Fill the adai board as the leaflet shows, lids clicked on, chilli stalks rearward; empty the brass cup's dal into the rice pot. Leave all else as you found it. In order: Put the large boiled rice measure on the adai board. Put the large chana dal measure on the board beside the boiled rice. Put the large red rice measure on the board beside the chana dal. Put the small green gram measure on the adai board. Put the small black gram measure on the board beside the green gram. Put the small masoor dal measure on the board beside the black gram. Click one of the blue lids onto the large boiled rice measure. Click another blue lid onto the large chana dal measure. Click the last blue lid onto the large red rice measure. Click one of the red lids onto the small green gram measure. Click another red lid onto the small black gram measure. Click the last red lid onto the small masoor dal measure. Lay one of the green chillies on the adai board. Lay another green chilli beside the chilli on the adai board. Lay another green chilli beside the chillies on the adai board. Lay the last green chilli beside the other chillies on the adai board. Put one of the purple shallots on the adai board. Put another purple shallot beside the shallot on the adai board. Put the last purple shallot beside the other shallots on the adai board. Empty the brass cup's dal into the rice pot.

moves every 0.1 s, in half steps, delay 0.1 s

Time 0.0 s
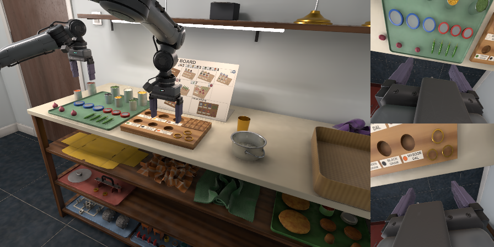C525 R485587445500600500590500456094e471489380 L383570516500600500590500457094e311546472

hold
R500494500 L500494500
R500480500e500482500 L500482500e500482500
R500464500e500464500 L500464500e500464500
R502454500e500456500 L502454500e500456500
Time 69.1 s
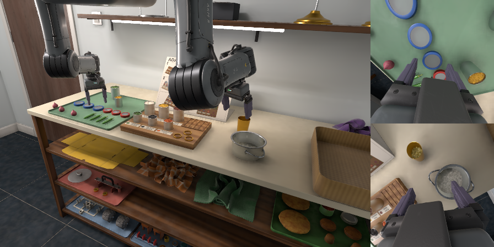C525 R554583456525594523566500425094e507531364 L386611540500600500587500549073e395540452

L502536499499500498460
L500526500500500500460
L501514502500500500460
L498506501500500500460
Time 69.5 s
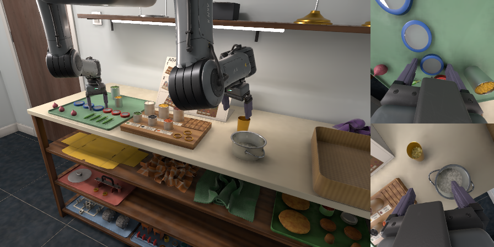C525 R554583456525594523566500425094e507531364 L386618540500600500587500550062e396540453

L500502500502500499460
L500502500502500499490
L500502500500500500490
L500502500500500500490
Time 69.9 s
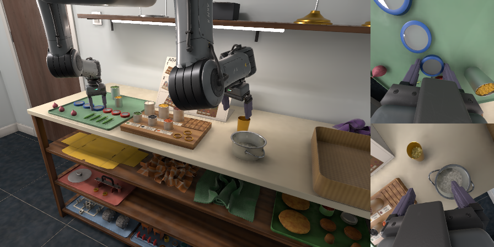C525 R554583456525594523566500425094e507531364 L386619540500600500587500550057e397540453

hold
hold
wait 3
L505480497
L517458494500502500500
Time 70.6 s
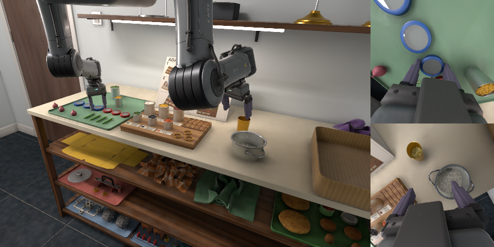C525 R554583456525594523566500425094e507531364 L386618540500600500587500550057e396540453

L550444485500504500500
L585442475500508500500
L609450468500512500500
L617458466498512501500
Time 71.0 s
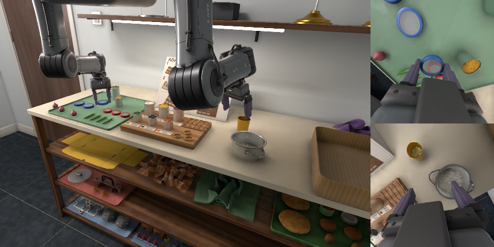C525 R554583456525594523566500425094e507531364 L400606536500600501589500546057e391540446

L619460467497512499500
L619460467499512498500
L620460464499512498500
L620462464499512498500
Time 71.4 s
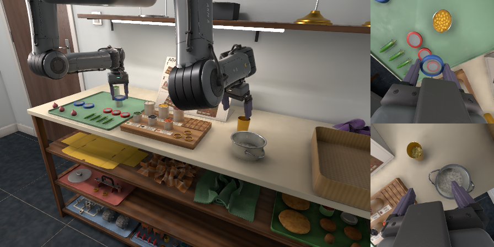C525 R554583456525594523566500425094e507531364 L426597528499600501593500537057e384540450

L619462467499512498500
L618466468499512498500
L600484472500512500500
L576504477500508500500
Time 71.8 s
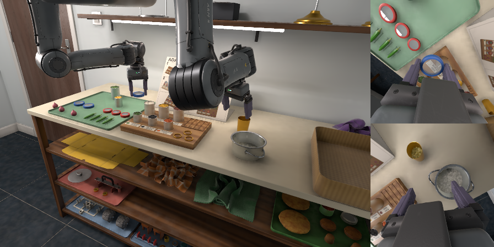C525 R554583456525594523566500425094e507531364 L451590521500600500596500529057e387540461

L543516488499504498500
L515520495
L502514499
L499508503
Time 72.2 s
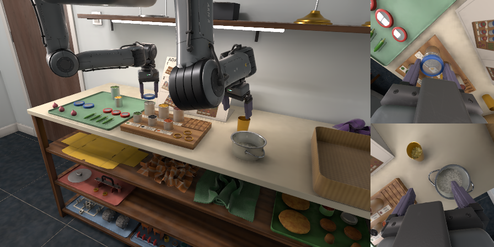C525 R554583456525594523566500425094e507531364 L459593518500600500597500526057e391540461

hold
L500500500
hold
hold
L499510498
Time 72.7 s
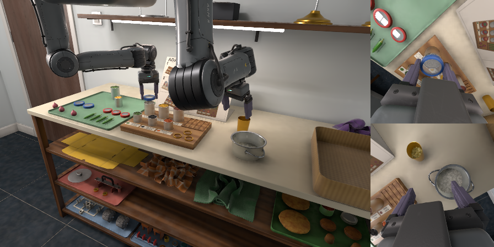C525 R554583456525594523566500425094e507531364 L459594518500600500597500526057e391540460

L501520497
L501524497
L502522499
L500522500
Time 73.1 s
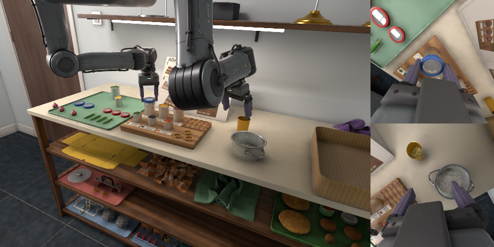C525 R554583456525594523566500425094e507531364 L459598518500600500597500526057e392540459

L500520500
L499522498
L499524498
L499524498
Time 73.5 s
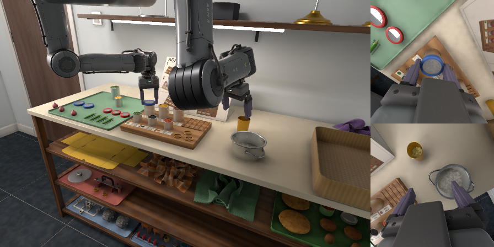C525 R554583456525594523566500425094e507530364 L459600518500600500597500526057e393540458

L501522497
L501512497
L501502497
L501500497
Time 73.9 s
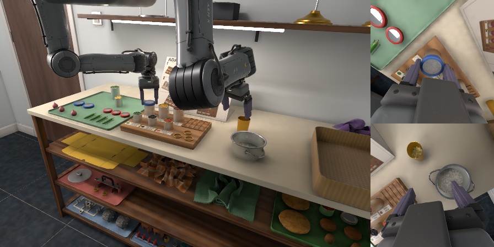C525 R554583456525594523566500425094e507531364 L459600518500600500597500526057e393540459

hold
hold
L502500499500500500510
hold
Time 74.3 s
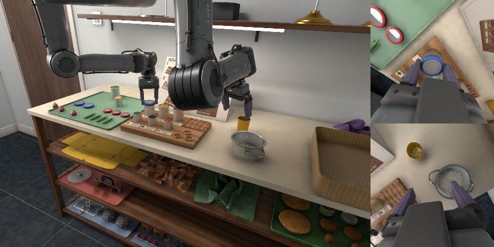C525 R554583456525594523566500425094e507531364 L459600518500600500597500526057e393540459

hold
hold
hold
hold
